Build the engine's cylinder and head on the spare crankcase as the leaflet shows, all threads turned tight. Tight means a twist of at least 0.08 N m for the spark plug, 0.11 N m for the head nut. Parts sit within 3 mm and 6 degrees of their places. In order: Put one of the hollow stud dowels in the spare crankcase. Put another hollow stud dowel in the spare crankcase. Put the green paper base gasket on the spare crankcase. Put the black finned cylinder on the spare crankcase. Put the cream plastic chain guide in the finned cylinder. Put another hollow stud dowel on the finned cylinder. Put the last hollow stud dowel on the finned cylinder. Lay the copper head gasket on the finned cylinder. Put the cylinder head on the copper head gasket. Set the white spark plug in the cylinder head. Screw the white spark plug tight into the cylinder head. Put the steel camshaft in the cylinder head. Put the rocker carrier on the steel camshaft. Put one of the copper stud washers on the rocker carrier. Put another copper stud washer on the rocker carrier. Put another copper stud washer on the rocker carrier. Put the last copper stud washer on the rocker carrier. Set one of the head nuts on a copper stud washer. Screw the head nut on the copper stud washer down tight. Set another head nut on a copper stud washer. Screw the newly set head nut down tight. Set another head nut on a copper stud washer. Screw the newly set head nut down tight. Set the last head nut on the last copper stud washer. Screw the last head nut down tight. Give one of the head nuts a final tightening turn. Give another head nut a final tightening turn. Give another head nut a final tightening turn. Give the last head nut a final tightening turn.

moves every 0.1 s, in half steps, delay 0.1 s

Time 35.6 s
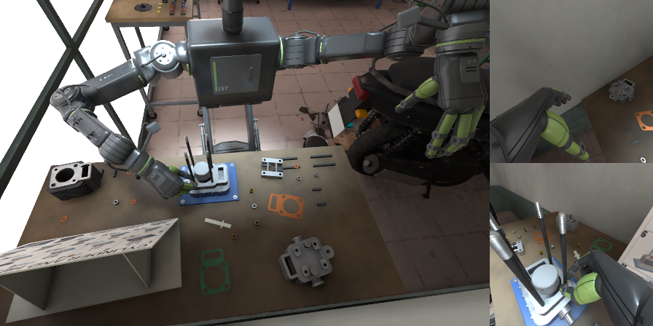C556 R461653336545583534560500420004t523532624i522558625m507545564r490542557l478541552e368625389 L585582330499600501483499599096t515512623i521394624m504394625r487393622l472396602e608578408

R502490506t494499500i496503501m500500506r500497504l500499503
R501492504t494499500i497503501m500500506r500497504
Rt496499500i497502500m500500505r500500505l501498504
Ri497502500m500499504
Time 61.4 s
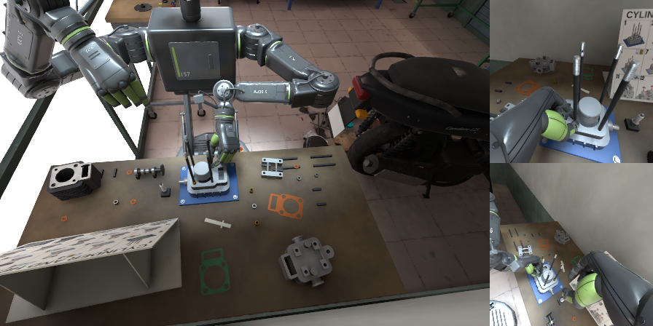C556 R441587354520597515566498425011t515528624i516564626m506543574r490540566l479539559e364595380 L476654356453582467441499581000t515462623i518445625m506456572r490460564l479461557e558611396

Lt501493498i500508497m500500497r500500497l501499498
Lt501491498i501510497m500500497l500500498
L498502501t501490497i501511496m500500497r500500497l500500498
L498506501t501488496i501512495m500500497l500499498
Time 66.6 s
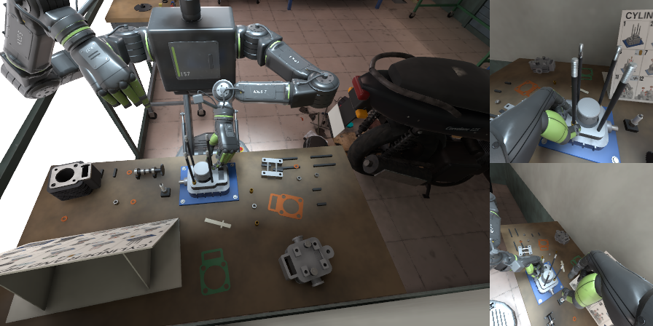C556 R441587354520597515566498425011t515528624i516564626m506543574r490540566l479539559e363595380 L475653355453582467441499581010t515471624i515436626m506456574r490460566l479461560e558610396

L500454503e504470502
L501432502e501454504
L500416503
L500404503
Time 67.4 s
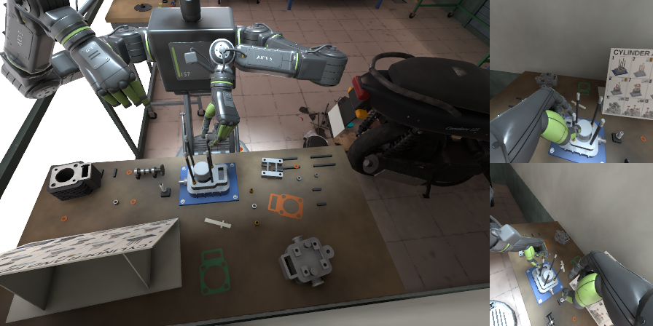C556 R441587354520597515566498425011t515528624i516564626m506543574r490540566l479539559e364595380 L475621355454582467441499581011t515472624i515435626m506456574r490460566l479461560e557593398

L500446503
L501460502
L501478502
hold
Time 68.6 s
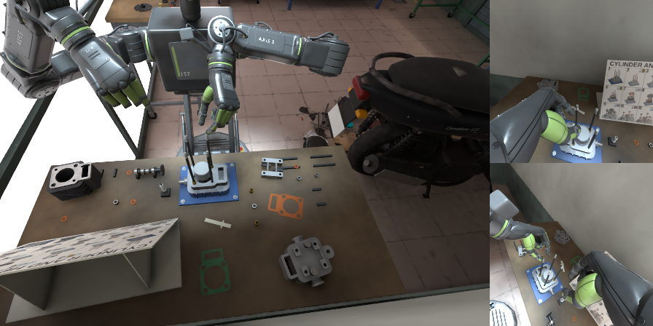C556 R441587354520597515566498425011t515528624i516564626m506543574r490540566l479539559e363595380 L475611355454582467441499581011t515472624i515435626m506456574r490460566l479461560e556587399

L501498502
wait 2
Lt500504501i499493501
Lt500516502i499480502
Lt500530501i499468500
Lt500534498i500468497
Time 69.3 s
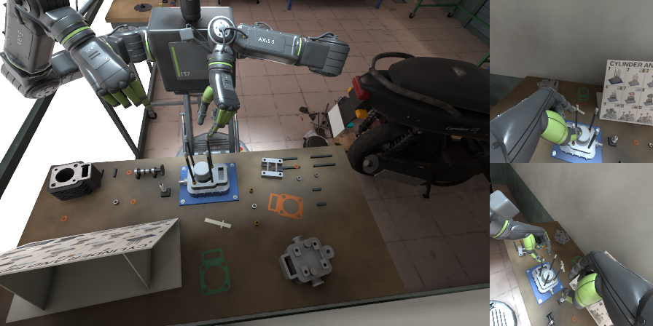C556 R441587354520597515566498425011t515528624i516564626m506543574r490540566l479539559e363595380 L475611355454582467441499581027t515481626i515422628m506456574r490460566l479461560e556587399

Lt500526496i501479496
hold
hold
hold
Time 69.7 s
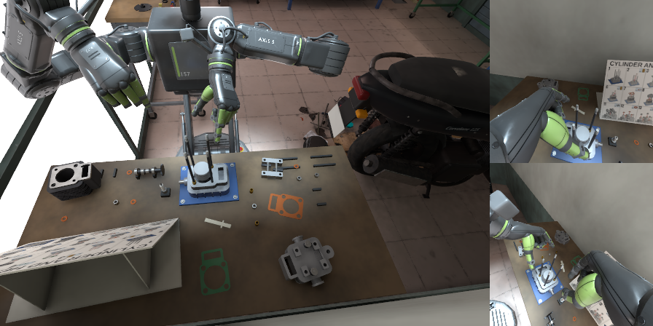C556 R441587354520597515566498425011t515528624i516564626m506543574r490540566l479539559e363595380 L475611355454582467441499581070t515511623i515396624m506456574r490460566l479461560e556587399

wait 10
R500498503
R498500504502502499500
hold
R500498503500500500500
hold
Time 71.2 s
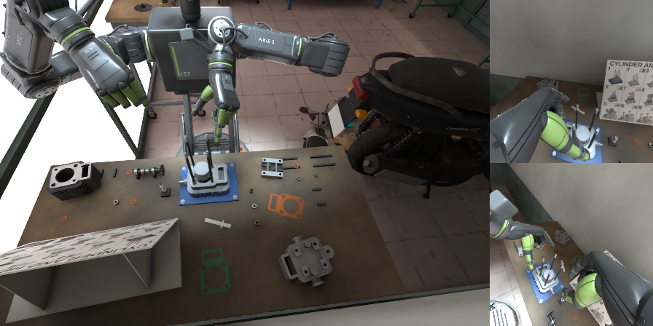C556 R441588354521597516565499424011t515528624i516564626m506543574r490540566l479539559e363595380 L475611355454582467441499581071t515512623i515396624m506456574r490460566l479461560e556587399

hold
hold
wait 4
B508500499
B521501497
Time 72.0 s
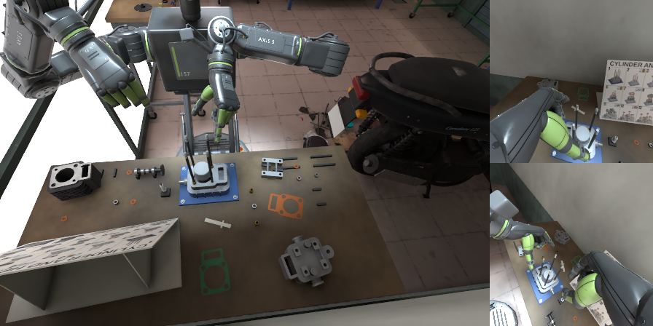C556 R441587354520597516566498425011t515528624i516564626m506543574r490540566l479539559e363595380 L475611355454582467441499581071t515512623i515396624m506456574r490460566l479461560e556587399

B532502495
B534502494
B526501495
B512500498
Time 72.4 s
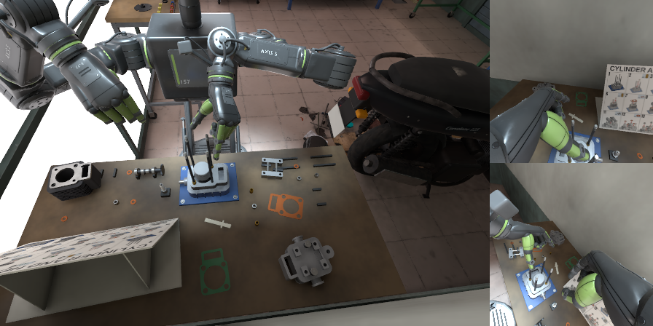C556 R442588340520597516564499424011t515528624i516564626m506543574r490540566l479539559e364595370 L476611341453582468442499581071t515512623i515396624m506456574r490460566l479461560e557587387

hold
hold
L500496507500500500500
hold
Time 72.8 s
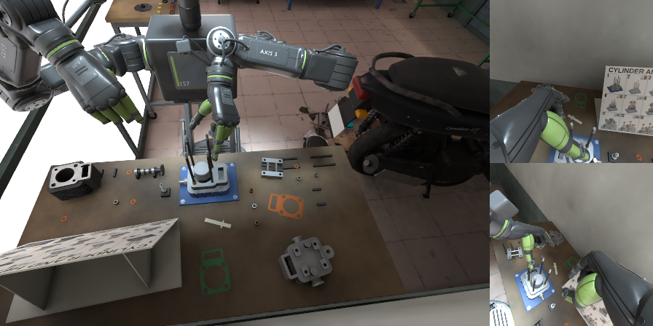C556 R441587342521597515564498423011t515528624i516564626m506543574r490540566l479539559e363595367 L475610342453582467442500582071t515512623i515396624m506456574r490460566l479461560e557586383

hold
hold
hold
hold
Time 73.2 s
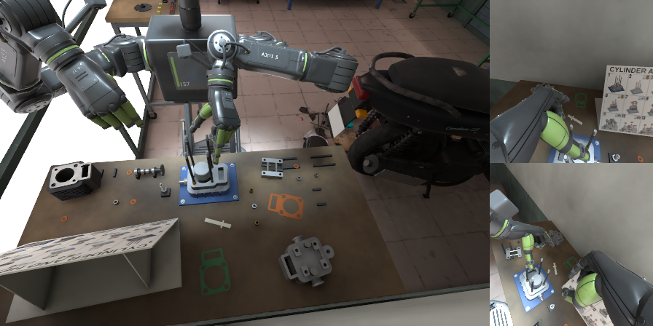C556 R441588339521597516564499423011t515528624i516564626m506543574r490540566l479539559e364595367 L476611340453582468442499582071t515512623i515396624m506456574r490460566l479461560e557587384

hold
hold
hold
hold
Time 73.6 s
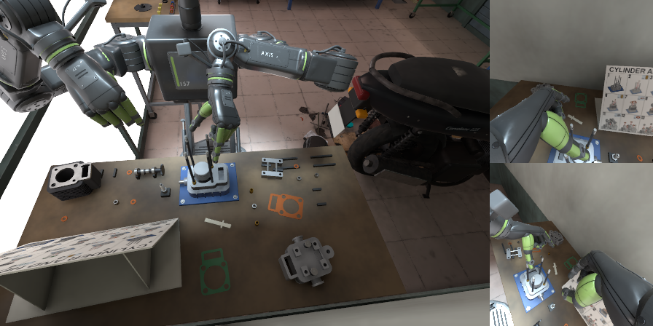C556 R441587340521597515564498423011t515528624i516564626m506543574r490540566l479539559e364595367 L475611341453582468442499582071t515512623i515396624m506456574r490460566l479461560e557587384

hold
hold
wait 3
L501486494500502497500t501494502i500503501
L501478482502506493500t501484501i500512501
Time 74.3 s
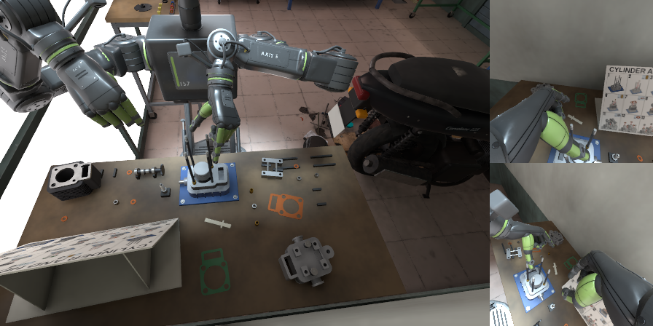C556 R441588340521597515564499423011t515528624i516564626m506543574r490540566l479539559e364595367 L475611341453582468442499582071t515512623i515396624m506456574r490460566l479461560e557587384

L503496458503510488500t500483498
L505526434505510484500t500487496i500511497
L507546420507512482500t500491491i500510489
L508552417507514482500t501489485i501512482
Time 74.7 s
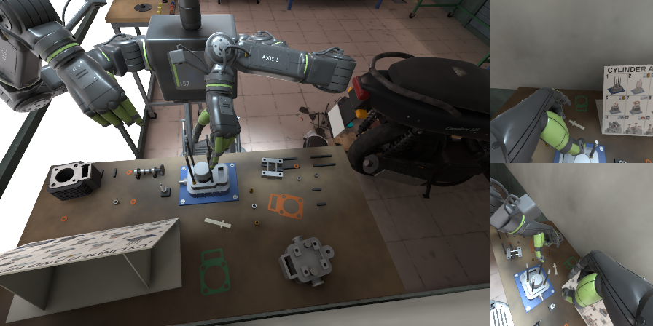C556 R441587340521597515564498423011t515528624i516564626m506543574r490540566l479539559e364595367 L476611332458587473448501585047t515495622i515410625m506456574r490460566l479461560e555587382

L506554418504514482500t501489487i501510486e480522480
L506556418504512482500t501489491i501510492e474518479
L506556421504512482500t501490497i501510499
L507558422506514481500t501488499i501512500
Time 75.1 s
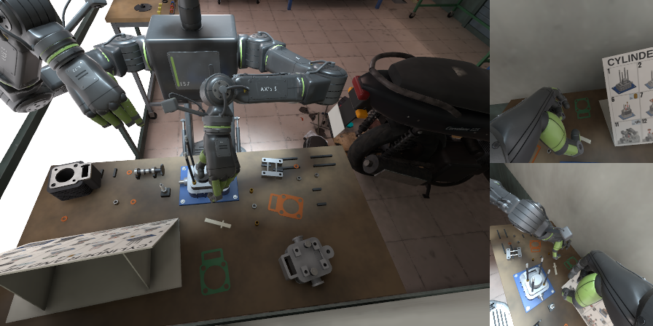C556 R441588340521597515564499423011t515528624i516564626m506543574r490540566l479539559e364595367 L477624314468593481457503590027t517482607i516424608m506456574r490460566l479461560e551592377

L508564427506514481500t499499499i500501499l500500499
L505574434504512482500t500494497i501506496m500500497r500500498l500500498
L503584448504512482500t500498500i500504500m500501500r499500500l500501500
L501588462504514482500t500500499i501505499m500501500r500500499l501500500e467532482
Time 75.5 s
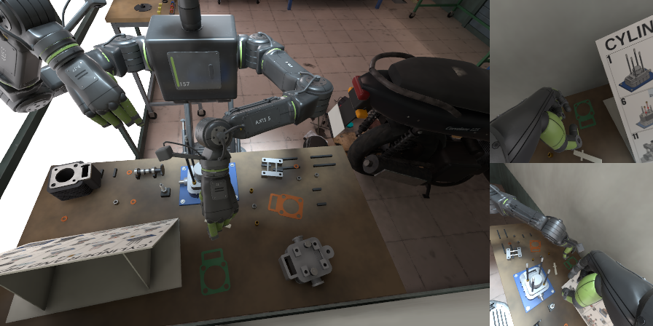C556 R441588340521597515564499423011t515528624i516564626m506543574r490540566l479539559e364595367 L479636300478597488466504594015t517474606i517432607m506456574r490460566l479461559e543599372

L500588477504514482500t501493498i502511497m500500498r500499498l500500498
L499584488502512483500t500499500i500501500m500499501r500500501l500500501
L500572497503508488500t501493499i501505499m500499499r500500499l500500499
L500558500503506490500t500501502i499495503m500500502r500500502l500500502
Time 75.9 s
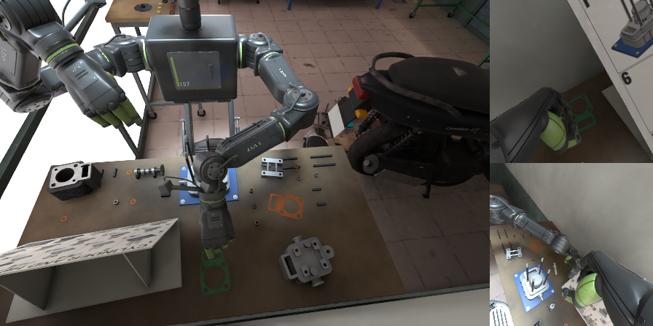C556 R441588340521597515564499423011t515528624i516564626m506543574r490540566l479539559e364595367 L479658292492599493477505597004t517468604i519442605m506457572r490460564l479461558e537606369

L501540502
L500526503
L500510503
hold
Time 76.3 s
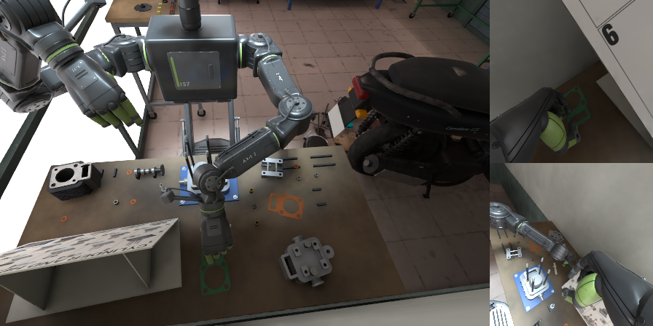C556 R441588340521597515564499423011t515528624i516564626m506543574r490540566l479539559e364595367 L479668292496600495480504598006t518468606i518438608m506457574r490460566l479461560e535611368

L501496502
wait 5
L503496500
hold
hold
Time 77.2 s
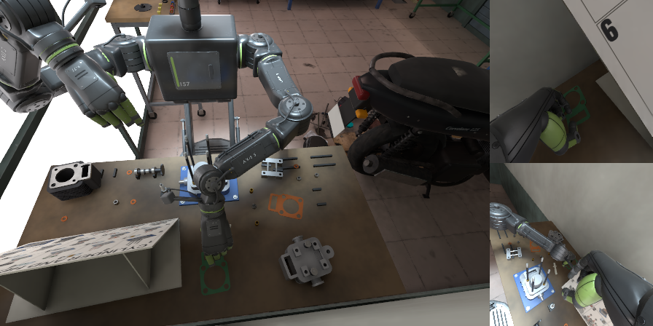C556 R441588340521597516564499423011t515528624i516564626m506543574r490540566l479539559e364595367 L479668292496600495480504598007t517469606i518437608m506457574r490460566l478461560e535611368

hold
L502500503
L502504503
L502508503500502500500
L501508502
L504506502e500498500
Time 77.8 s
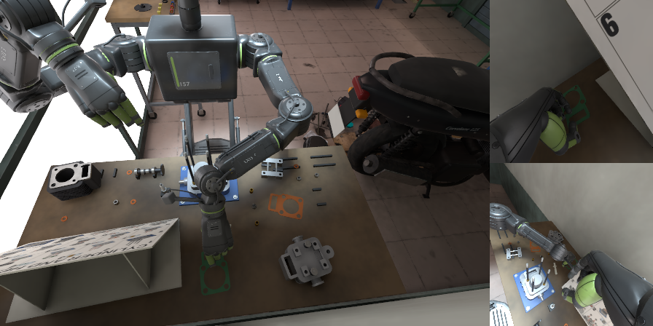C556 R441588340521597515564499423011t515528624i516564626m506543574r490540566l479539559e364595367 L479669292496600495481504598007t517469606i518437608m506457574r490460566l478461560e535612368

L504506502
L502506503
L501508502
L501508502
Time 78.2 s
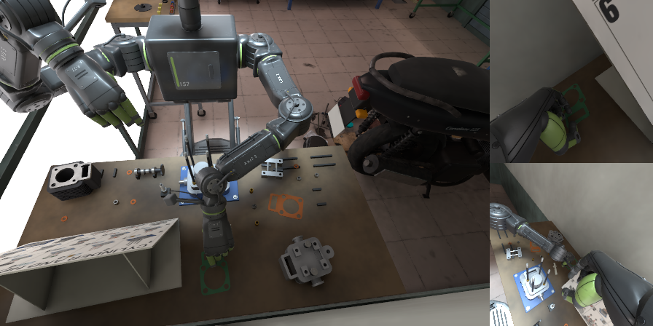C556 R441588340521597515564499423011t515528624i516564626m506543574r490540566l479539559e364595367 L480671292496600495481504598007t517469606i518437608m506457574r490460566l478461560e535612368

L501508502
L501508502
L501508502
L500506503
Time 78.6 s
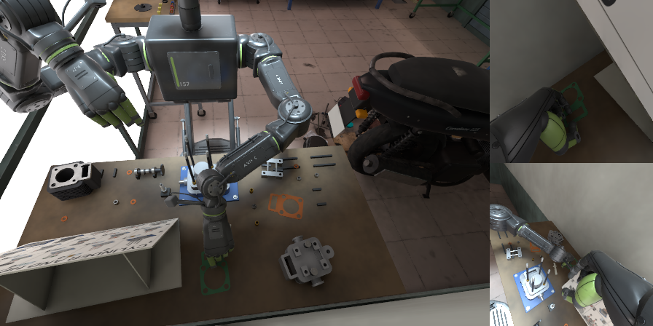C556 R441588340521597516564499423011t515528624i516564626m506543574r490540566l479539559e364595367 L480673292496600495481504598007t517469606i518437608m506457574r490460566l478461560e535613368

L500506503
L501506502
L501508502
L501506502
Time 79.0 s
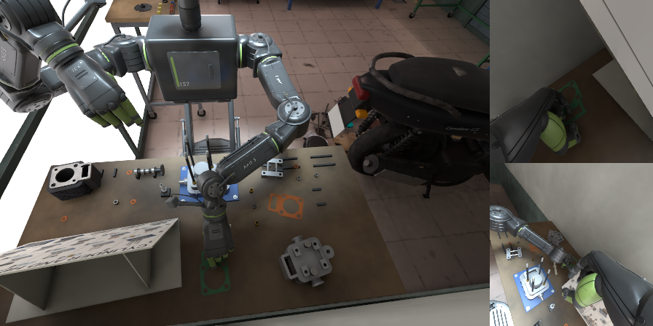C556 R441588340521597515564499423011t515528624i516564626m506543574r490540566l479539559e364595367 L480675292496600495481504598007t517469606i518437608m506457574r490460566l478461560e535615368

L501506502
L501498502
Lt500501501
hold
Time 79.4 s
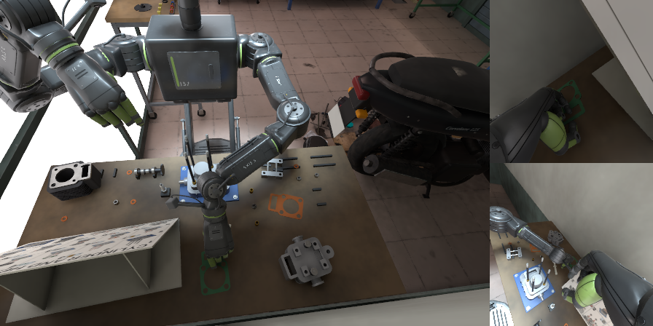C556 R441587340521597515564498423011t515528624i516564626m506543574r490540566l479539559e364595367 L480676292496600495481504598007t517468606i518437608m506457574r490460566l478461560e535615368

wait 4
L502500503
Lt500495500i500505500
hold
L501500502i500505500
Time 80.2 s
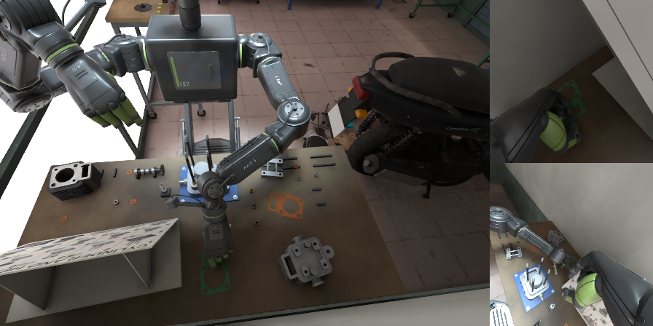C556 R441588340521597515564498423011t515528624i516564626m506543574r490540566l479539559e364595367 L480676292496600495481504598004t517467606i518439608m506457574r490460566l478461560e535615368

Li501505500
Lt500499500i501505500
Lt500499500i501505500
L501500502t500498501i500504500
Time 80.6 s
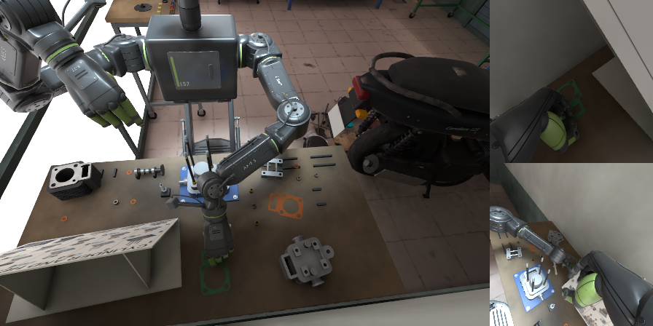C556 R441588340521597515564499423011t515528624i516564626m506543574r490540566l479539559e364595367 L480676292496600495481504598000t517464606i519446608m506457574r490460566l478461560e535615368

Lt500501500i500501499
Lt501497498i501504497m500500498r500500498l500500498
Lt501493496i501507495m500500497r500500497l501500497
L500502503t501492496i501508495m500500497
Lt501491496i502509495m500500497r500500497l501499497
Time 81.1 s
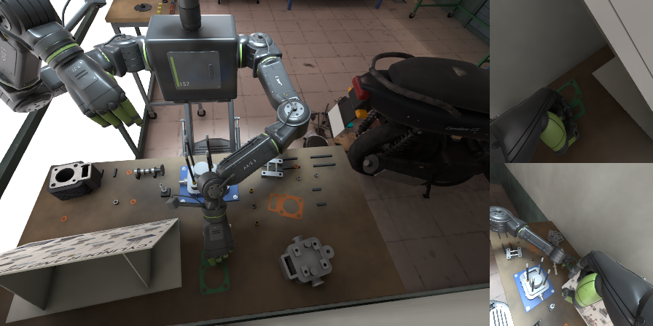C556 R441588340521597515564499423011t515528624i516564626m506543574r490540566l479539559e364595367 L480676292496600495481504598000t517464606i519446608m507456572r490460564l479461558e535615368

Lm500500497r500500497
Lm500500497l501500498
Lm500500497r500500497l500500498
L501502502
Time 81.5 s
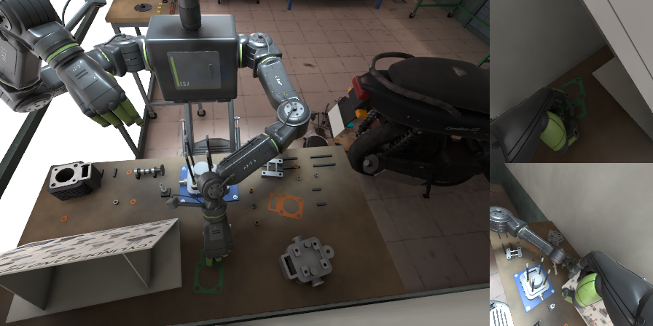C556 R441588340521597515564498423011t515528624i516564626m506543574r490540566l479539559e364595367 L480676292496600495481504598000t517464606i523447608m507456568r490460561l479460555e535615368

Lm500500497r500500497l500500498
hold
Lt502491496m500500497r500499498l500499498
L501498502
L503492500500504500500
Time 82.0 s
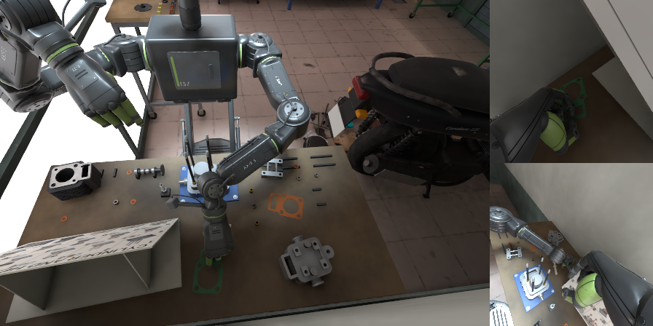C556 R441588340521597515564498423011t515528624i516564626m506543574r490540566l479539559e364595367 L480676292496600495481504598000t518463606i523447608m507456564r490459558l479460552e535615368

L506488501498510501500t502491495i498509494m500499499r499499499l500499499
L511488502498518501500
L518492501500526500500
L521494502500534500500i501509494r500498499
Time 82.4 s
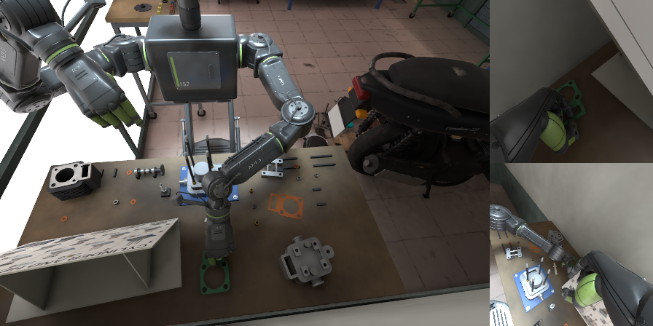C556 R441588340521597516564499423011t515528624i516564626m506543574r490540566l479539559e364595367 L481675292495600495491504599000t517464606i519447608m507455563r490458557l478458551e537615369

L523496500498536501500
L521498502500534500500t501494497i501505497r500499500
L521500502500536500500m500500501r500500501l500500501
L520498500500536500500t501497498i500503498m500500502r500501502l501501502
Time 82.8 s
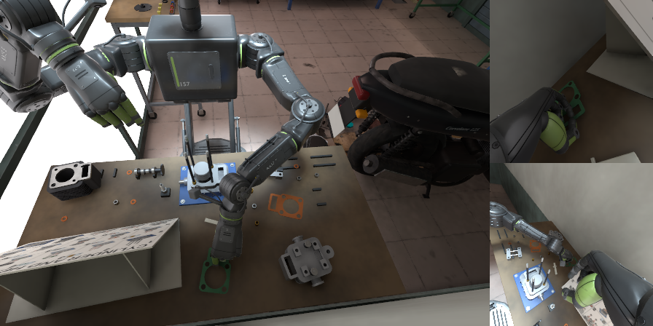C556 R441588340521597515564499423011t515528624i516564626m506543574r490540566l479539559e364595367 L485675291494600497517504598000t518464606i520447608m507455563r490457556l478458551e544615372

L522498499500534500500m500501504r500501503l501501503e517500510
L520498500500534500500
L521496502500534500500m500500503r500501502l500501502
L521496502500536500500m500500502
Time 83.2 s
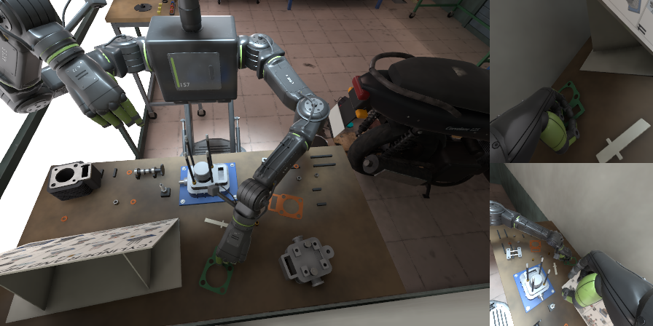C556 R441588340521597515564499423011t515528624i516564626m506543574r490540566l479539559e364595367 L490675291493600498542505591000t519464606i520447608m507456567r490458559l479459554e548616374

L521498502500536500500r500501501
L521500502500536500500r500500501
L520498500500536500500
L520498500500536500500
